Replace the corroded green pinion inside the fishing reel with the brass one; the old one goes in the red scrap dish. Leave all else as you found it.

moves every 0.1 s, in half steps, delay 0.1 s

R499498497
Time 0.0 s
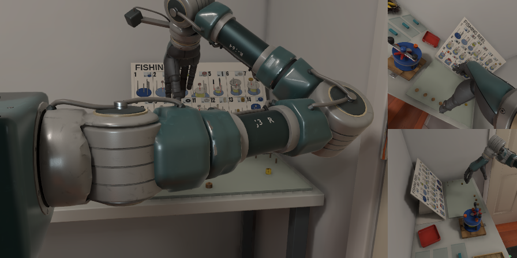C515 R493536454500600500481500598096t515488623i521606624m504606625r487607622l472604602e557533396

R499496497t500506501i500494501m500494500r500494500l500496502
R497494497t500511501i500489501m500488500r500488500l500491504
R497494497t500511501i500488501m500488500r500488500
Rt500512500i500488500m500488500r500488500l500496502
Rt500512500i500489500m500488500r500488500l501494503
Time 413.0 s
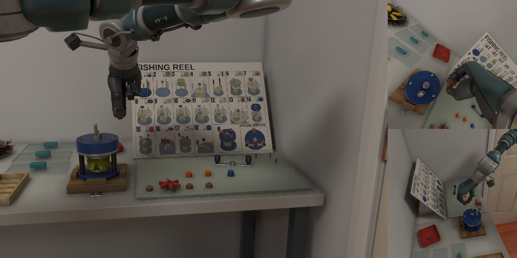C515 R453548473500600500472500596008t515535624i524557626m506558625r490542557l479541552e522481398

R431524506500474500500
R462522502502488501500
hold
hold
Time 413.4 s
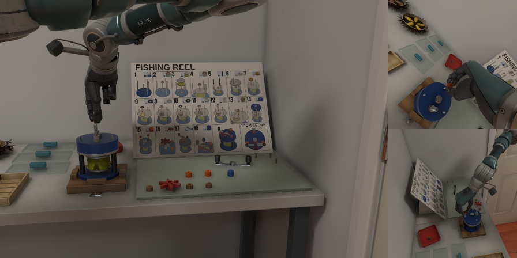C515 R443551474500600500460500592008t515535624i524557626m506558625r490542557l479541552e518480404

R500498496500500500500
hold
hold
hold
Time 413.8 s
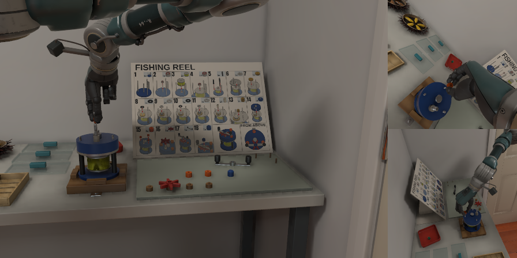C515 R444551474500600500460500592008t515535624i524557626m506558625r490542557l479541552e518481404

hold
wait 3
R501510498
R503518499
R503522497
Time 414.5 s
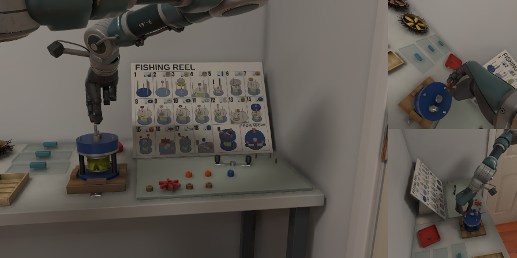C515 R444553474500600500460500592008t515535624i524557626m506558625r490542557l479541552e518481404

R501518498
R499512497
hold
R497500497
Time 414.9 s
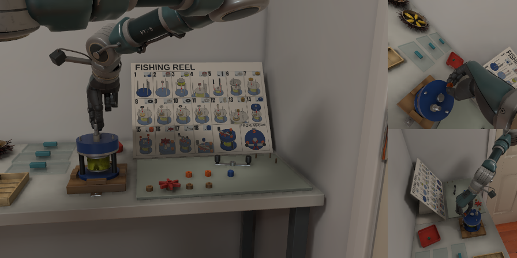C515 R444556474500600500460500592008t515535624i524557626m506558625r490542557l479541552e518482404

hold
R499502497
hold
R501504498
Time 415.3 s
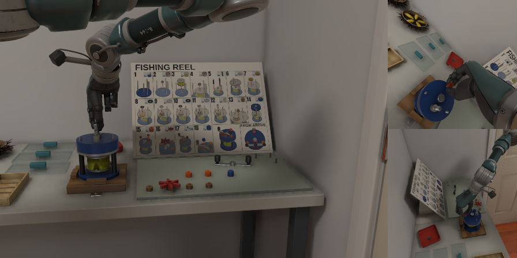C515 R444556474500600500460500592008t515535624i524557626m506558625r490542557l479541552e518483404

hold
hold
R498504499
hold
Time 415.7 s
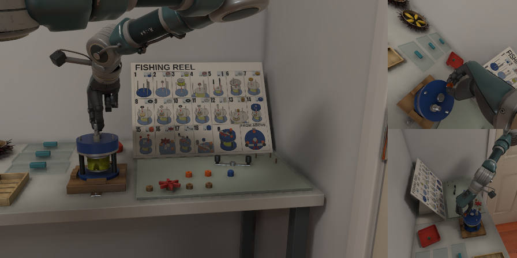C515 R445556474500600500460500592008t515535624i524557626m506558625r490542557l479541552e518483404

R497506497
hold
R497506497
hold
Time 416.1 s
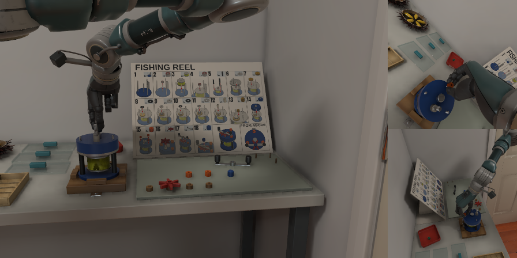C515 R444557474500600500460500592007t515535624i524556626m506558625r490542557l479541552e518483405

hold
hold
R500504496
hold
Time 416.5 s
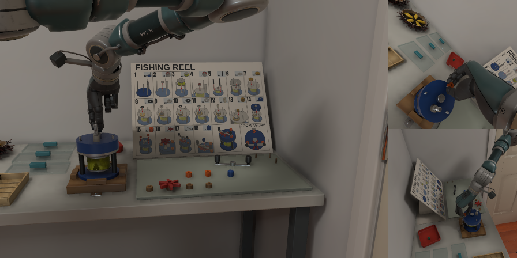C515 R444557474500600500460500592007t515535624i524556626m506558625r490542557l479541552e518483405

hold
hold
R499496497t501508498m500498500r500501500
R499486497
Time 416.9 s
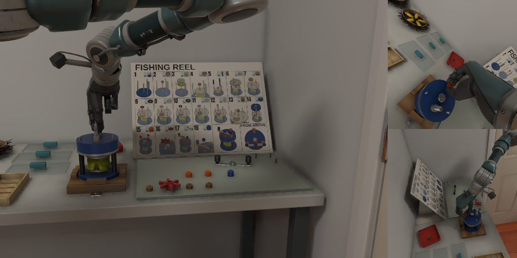C515 R444557474500600500460500592008t516535624i524557626m506558625r490542557l479541552e518483405

R499480497
R497482497
R497488497
hold
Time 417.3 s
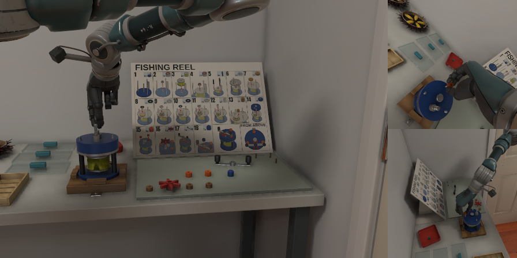C515 R444554474500600500460500592007t516535624i524557626m506559626r490542557l479541552e518482404

hold
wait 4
R498508499
R498514499
R498512499t500506498m500496498
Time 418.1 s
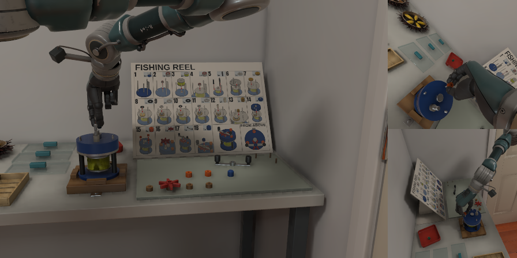C515 R445556474500600500460500592007t516535624i524557626m506559626r490542557l479541552e518483404

R496504499
R497500497
R498500495
R500500496
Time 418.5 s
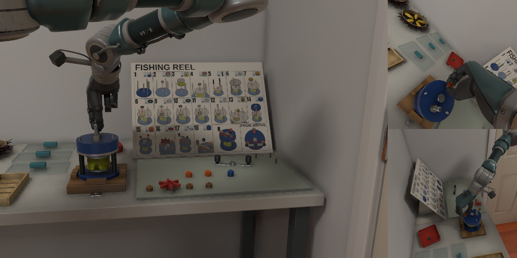C515 R444556474500600500460500592008t515535624i524557626m506558625r490542557l479541552e518483404

R501500496
R501500498
R500500500
hold
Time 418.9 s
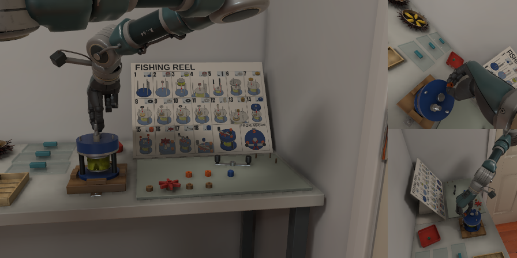C515 R445557474500600500460500592008t515535624i524557626m506558625r490542557l479541552e518483404

R497502501
R496502500
hold
R495502496
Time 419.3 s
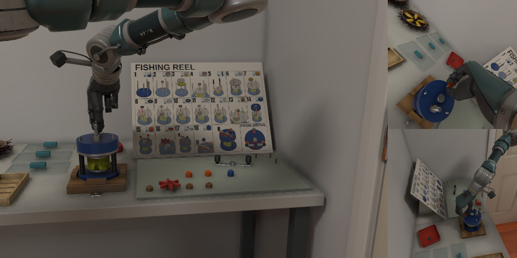C515 R444557474500600500460500592008t515534624i524556626m506558625r490542557l479541552e518483405

R496502494
R498502495
R500500496
R501500496
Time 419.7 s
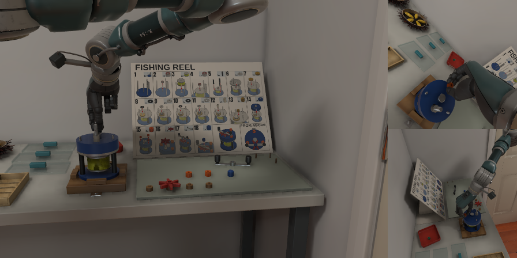C515 R444557474500600500460500592008t515534624i524556626m506558625r490542557l479541552e518483405

hold
hold
R498500499
R498502499
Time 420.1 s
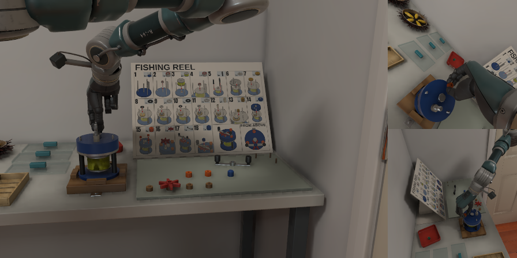C515 R444557474500600500460500592008t515535624i524556626m506558625r490542557l479541552e518483404

Re497492503
hold
hold
hold
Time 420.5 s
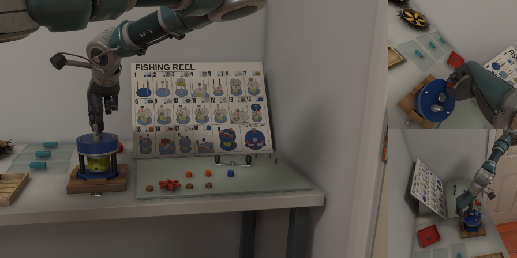C515 R444558474500600500460500592007t515535624i524556626m506557625r490542557l479541552e517482405

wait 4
R499502497
R499504497500504500500
R499504497500528500500
R499500497500554500500
R499500497500568500500
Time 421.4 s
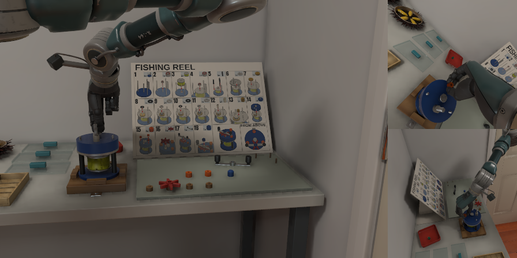C515 R444558474500600500478500597007t515535624i524557626m506557625r490542557l479541552e516483407

R499500497501572498500
R499500497501572498500
R499500497501572498500
R499500497500572500500
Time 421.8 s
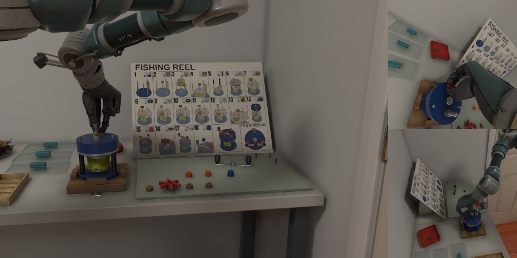C515 R444558474500600500527500596007t515535624i524557626m506557625r490542557l479541552e509485414

R499500497500568500500e448498544
R499500497501544498500
R499500497501518498500
hold
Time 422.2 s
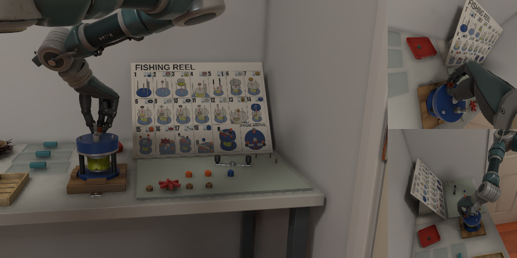C515 R444558474500600501557499582007t515535624i524556626m506557625r490542557l479541552e502484420

hold
Rt500506498i500498499m500499499
Rt500502500i500499500m500499500
Rt500499500i500501500m500501500
Rt500499500i500501500m500501500
Rt500498500i500502500m500502500
Rt500498500i499502500m500503500
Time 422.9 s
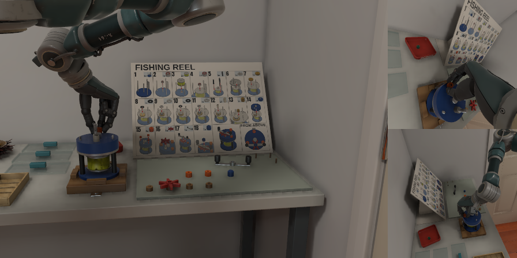C515 R444559474500600500556500583011t515532625i524558626m506559625r490542557l479541552e502484420

Rm500502500
Ri500501500
hold
Rt500501500
Ri500502500r500498502l500499502
Rr500498504l500499504
R497496497r500498504l500499503
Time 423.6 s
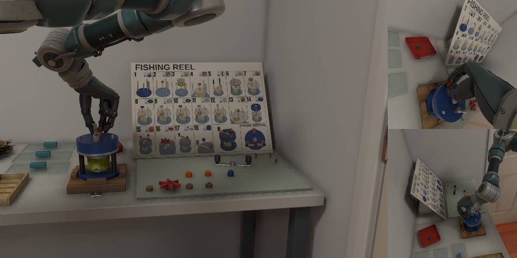C515 R444559474500600501556500583014t515532625i524561626m506561625r490541560l478540554e502484420

R499488497r500498503
R499480497r500499503l500500502
R498478499
R496480500500494500500r500500502
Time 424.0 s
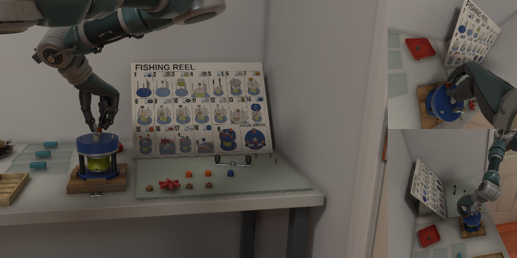C515 R444556474500600501556499583014t515532625i524562626m506561625r490539564l478540557e503483420

R496488500498464499500l501500502
R496494499498428499500r500501501
R498498495499408502500r500501501
R499498493501404503500r500501501
